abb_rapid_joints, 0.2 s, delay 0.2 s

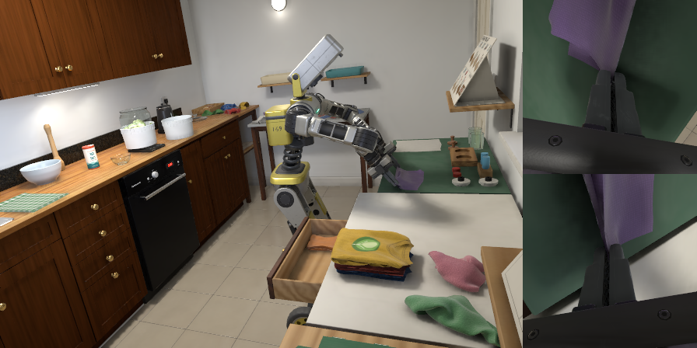R joints 77 23 -114 113 29 -81 23, 436 -68 832, 61 -6 -79, 78 -8 62, 2. L joints 58 50 -90 117 22 -65 -13, 460 168 831, 61 -6 -79, -79 8 -61, 2. Torso joints 426. Base. Camera 365 -1817 1501, -28 91 -31, 96 25 -14
T_ROB_R: MoveAbsJ [76.9,22.8,-114.0,112.5,28.8,-81.0,22.9], vmax, fine, tool0;
T_ROB_R: g_MoveTo 2.4;
T_ROB_L: MoveAbsJ [57.5,50.0,-90.4,117.1,21.6,-65.0,-12.9], vmax, fine, tool0;
T_ROB_L: g_MoveTo 2.0;
Set_torso [425.7];
Set_base [0.0,0.0,0.0];

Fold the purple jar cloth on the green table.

T_ROB_R: MoveAbsJ [75.1,21.7,-116.0,113.0,23.0,-83.5,26.2], vmax, fine, tool0;
T_ROB_R: g_MoveTo 0.0;
T_ROB_L: MoveAbsJ [54.4,50.7,-91.0,118.2,13.7,-64.1,-9.1], vmax, fine, tool0;
T_ROB_L: g_MoveTo 0.0;
